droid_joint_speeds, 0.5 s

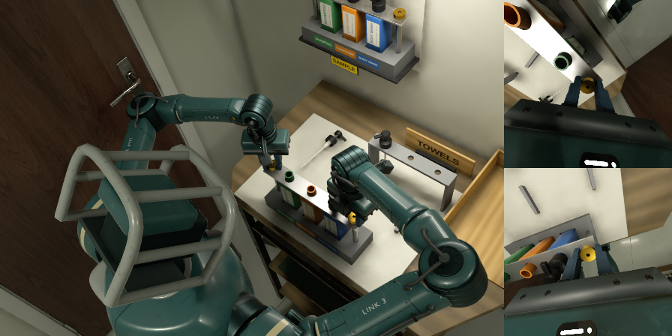R joints 110 31 -110 107 -75 77 79, 420 -99 178, 0 0 -100, -12 -99 0, 25. L joints 85 42 -78 110 -91 99 -79, 422 156 179, 0 0 -100, -55 83 0, 25. Torso joints 406. Base. Camera -20 -464 1203, 32 51 -80, 66 -72 -20

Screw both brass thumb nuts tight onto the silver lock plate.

[0.15, -0.05, -0.18, 0.01, 0.10, -0.14, 2.03, 0.82, -0.01, -0.01, 0.01, -0.01, 0.00, 0.00, -2.08, 0.82, 0.002, 0.000, 0.000, 0.000]
